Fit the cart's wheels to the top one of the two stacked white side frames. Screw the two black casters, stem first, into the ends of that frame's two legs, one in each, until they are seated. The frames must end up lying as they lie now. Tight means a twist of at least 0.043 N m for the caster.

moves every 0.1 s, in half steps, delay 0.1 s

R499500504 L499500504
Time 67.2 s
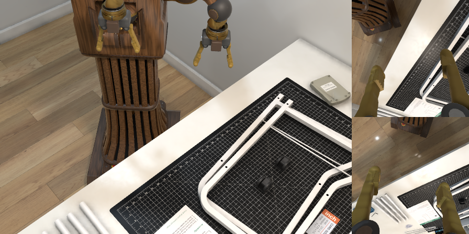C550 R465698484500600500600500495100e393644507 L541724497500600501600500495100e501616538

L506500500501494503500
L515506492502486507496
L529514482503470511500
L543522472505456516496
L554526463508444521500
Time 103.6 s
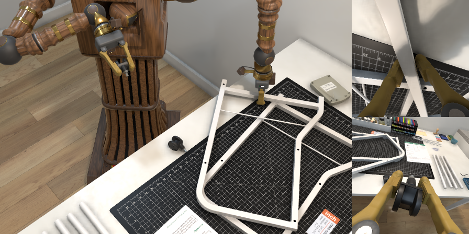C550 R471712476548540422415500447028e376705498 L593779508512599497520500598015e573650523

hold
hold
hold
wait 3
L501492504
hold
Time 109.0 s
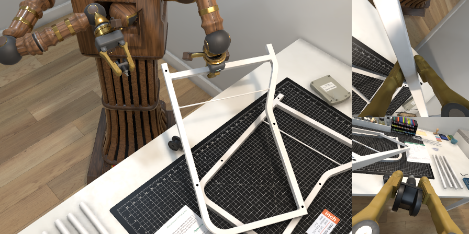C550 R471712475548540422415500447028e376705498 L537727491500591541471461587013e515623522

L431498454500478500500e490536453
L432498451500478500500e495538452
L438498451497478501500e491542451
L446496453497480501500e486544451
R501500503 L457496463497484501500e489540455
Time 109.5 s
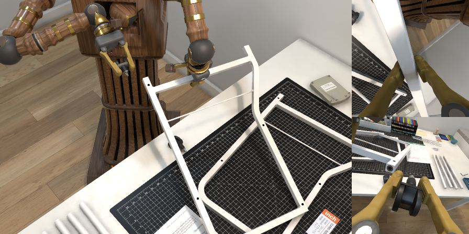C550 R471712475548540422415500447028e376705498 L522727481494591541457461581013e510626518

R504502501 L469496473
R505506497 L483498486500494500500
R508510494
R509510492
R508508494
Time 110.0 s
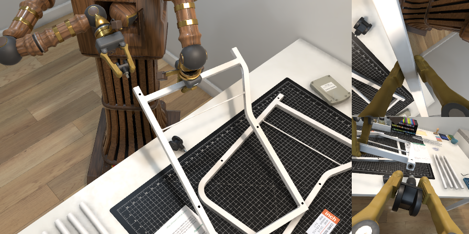C550 R472714474548540422415500447028e376706498 L516727475491591540451461578012e508629515

R504504499
hold
hold
hold
R504500499500498500500
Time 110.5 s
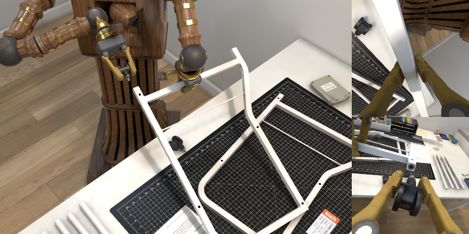C550 R472714473548540422415500447028e376707498 L516727475491591540451461578012e508629515

R509500492501496498500
R516500484501494498500
R519500481503492497500
R519502481
R516504484
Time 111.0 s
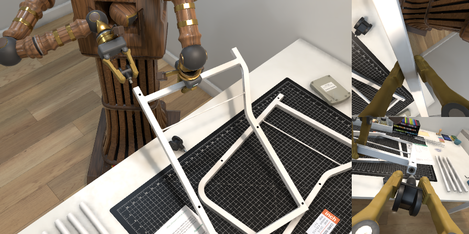C550 R474715470551540424417501445028e376707498 L516728475491591540451461578012e508629515

R511504491
R508502496
hold
hold
hold
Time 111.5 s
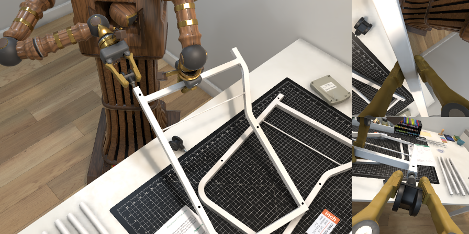C550 R476716467552540425417502444028e376707498 L516728475491591540451461578012e508629515

hold
R501500503
R502500501500498500500
R504500501
R504500501
R504500501
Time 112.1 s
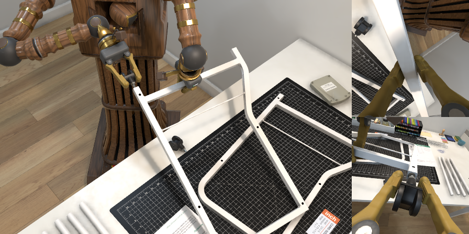C550 R477716467553540425418502443028e376707498 L516728475491591540451461578012e508629515

R504500501
R502500501
R502502501
R503502499
hold
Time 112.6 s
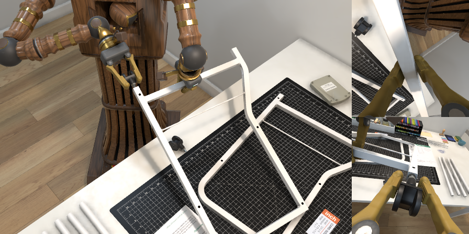C550 R477716466553540425418502443028e376707498 L516728475491591540451461578012e508629515

hold
hold
R501500503500500500517
hold
hold
L499494504
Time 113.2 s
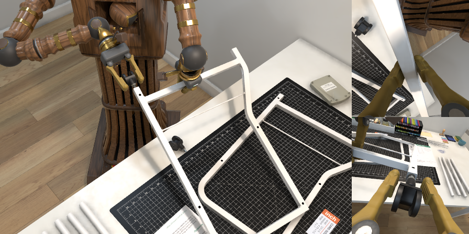C550 R477717465553540425418503443045e376708498 L516728475491591540451461578012e508629515

R503498505501500503500
R503496503510502514500
R504496499519502527503e524462485
R505494497528504538500
R505494497535504543500
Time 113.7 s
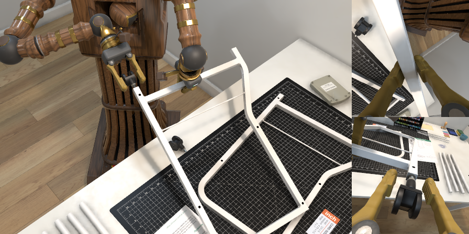C550 R478717465546553429417497444048e381701496 L516728475491591540451461578012e508629515

R503492497537506541500
R503490499537506535500
R501494503538508512500
R499496504537514489500
R497500503533518475500 L499496504500498500500
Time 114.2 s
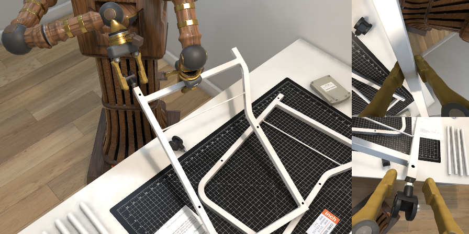C550 R478716464530577445416495447048e390690493 L516727475491591540451461578012e508629515

R497500501528516473497
R499500502512506489500
R501498504494496506492
R503500505480488523500
R504500508476484528496
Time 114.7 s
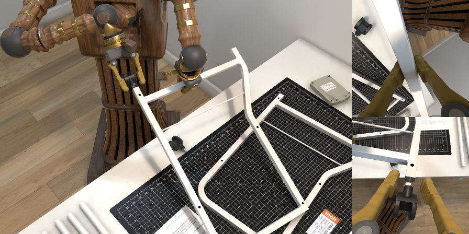C550 R478716463534580451413508452040e388693494 L516728475491591540451461578012e508629515

R503500505476484530500
R501498504479486527500
R501498504486490517500
R501498504
hold
